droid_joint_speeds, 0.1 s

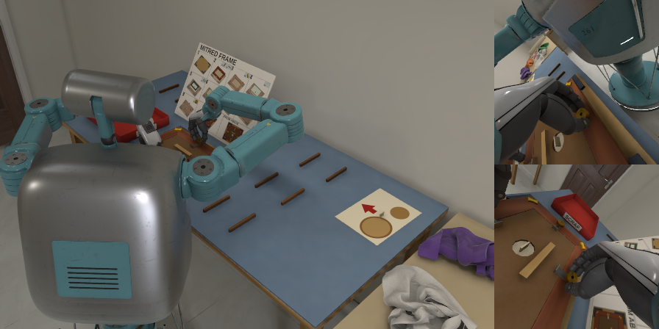R joints 125 51 -106 108 89 -49 17, 584 -167 54, -1 -1 -100, 74 67 -1, 23, tips 15 28 124, 24 66 125, 6 67 126. L joints 109 16 -85 90 124 -78 -65, 443 -26 54, 0 0 -100, 73 68 0, 23, tips 17 -27 124, 24 -64 126, 6 -65 125. Torso joints 127. Base. Camera -851 -381 973, 81 3 -58, 3 -100 0

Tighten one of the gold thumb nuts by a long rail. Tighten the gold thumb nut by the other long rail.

[-0.39, -0.16, 0.51, -0.74, 1.42, -0.58, -2.61, 0.75, 0.000, 0.000, 0.000, 0.000, 0.000, 0.000, 0.000, 0.000, 0.000, 0.44, 0.50, -0.39, 0.88, -0.47, 1.14, 1.78, 0.75, 0.000, 0.000, 0.000, 0.000, 0.000, 0.000, 0.000, 0.000, 0.000, -0.019, 0.000, 0.000, 0.00]
